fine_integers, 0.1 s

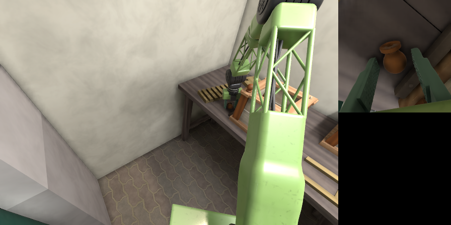R 828 -63 11, 0 -14 -99, 3 -99 14, 51. Base. Camera 20 208 723, 69 12 -71, 17 -99 0
82754,-6348,1141,30014,484,25,5135,0,0,0

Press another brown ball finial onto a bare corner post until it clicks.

82772,-6355,1121,30013,485,43,5135,-3,19,1
